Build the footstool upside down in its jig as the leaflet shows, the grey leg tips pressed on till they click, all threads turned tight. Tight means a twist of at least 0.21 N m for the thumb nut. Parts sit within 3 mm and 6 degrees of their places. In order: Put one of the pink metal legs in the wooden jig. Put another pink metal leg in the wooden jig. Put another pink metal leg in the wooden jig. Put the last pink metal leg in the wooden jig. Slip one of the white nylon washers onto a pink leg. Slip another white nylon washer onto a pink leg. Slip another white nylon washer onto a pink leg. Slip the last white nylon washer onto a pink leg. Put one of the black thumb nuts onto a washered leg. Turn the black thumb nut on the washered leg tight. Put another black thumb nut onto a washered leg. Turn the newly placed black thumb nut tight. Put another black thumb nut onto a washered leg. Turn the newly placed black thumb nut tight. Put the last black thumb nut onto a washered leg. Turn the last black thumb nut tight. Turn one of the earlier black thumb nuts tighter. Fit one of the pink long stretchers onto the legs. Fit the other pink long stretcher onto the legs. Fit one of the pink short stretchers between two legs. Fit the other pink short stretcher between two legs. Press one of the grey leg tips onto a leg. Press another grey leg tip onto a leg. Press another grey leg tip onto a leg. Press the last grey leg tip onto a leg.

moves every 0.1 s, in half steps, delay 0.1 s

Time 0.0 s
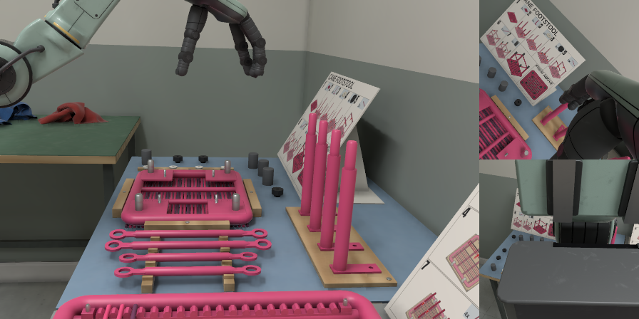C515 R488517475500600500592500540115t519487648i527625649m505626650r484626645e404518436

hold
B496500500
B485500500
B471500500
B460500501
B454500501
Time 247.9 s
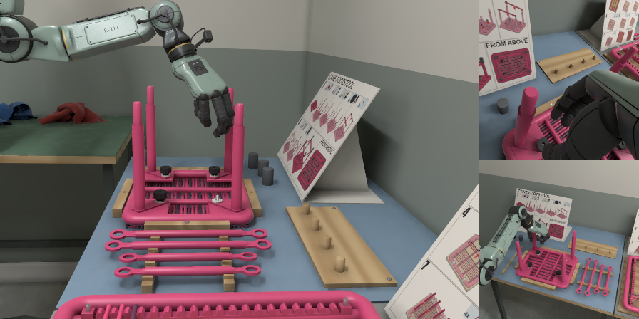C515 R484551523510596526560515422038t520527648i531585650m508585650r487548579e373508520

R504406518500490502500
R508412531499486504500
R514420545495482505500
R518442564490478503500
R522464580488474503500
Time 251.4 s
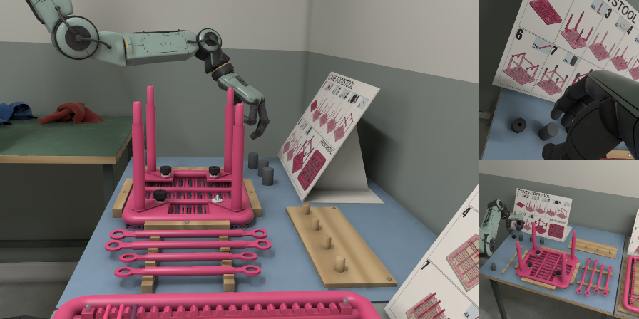C515 R505570577497600502595504468038t520527648i531585650m508585650r487548579e399507541

R522548534497492494500
R515536522
R507518511
R502504504
hold
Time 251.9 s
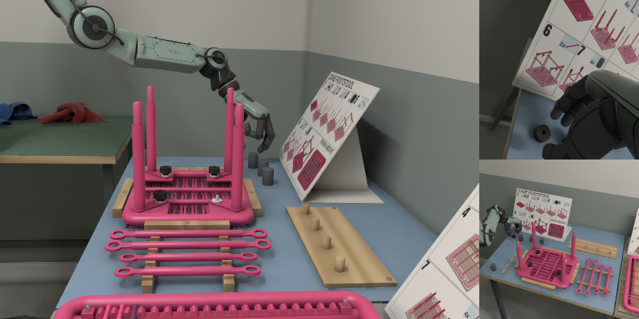C515 R509580584499600500596501472038t520527648i531585650m508585650r487548579e407501547

hold
R505510505500500498500
R507520511
R505524511
R503524506
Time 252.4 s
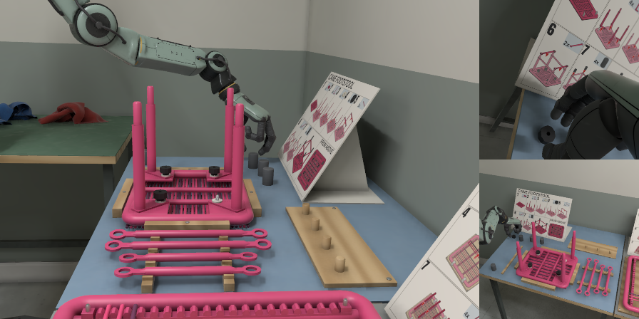C515 R510583585500600500596500472038t520527648i531585650m508585650r487548579e408499548

R500524502
R498520500
R498510500
hold
R500502500
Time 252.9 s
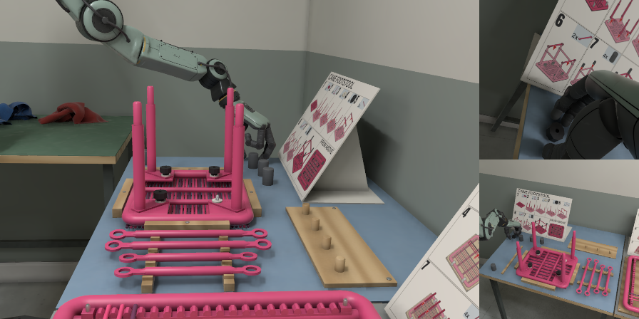C515 R510587586500600500596500472038t520527648i531585650m508585650r487548579e411496551

Rt500501500i500497500m500498500
Rt500505500i500494500m500495500
hold
Ri500494500m500495500
Rt500503500i500494500m500495500
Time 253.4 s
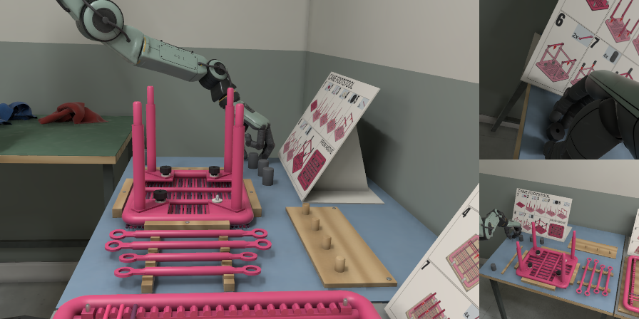C515 R510588586500600500596500472029t520531648i531579650m508580650r487548579e411496551

Rt500503500i500494500m500495500
Rt500503500i499494500m500495500
Rt499504500i499494500m500495500
Rt499499500i500499500m500495500
Rt500503499i500498499m500499499
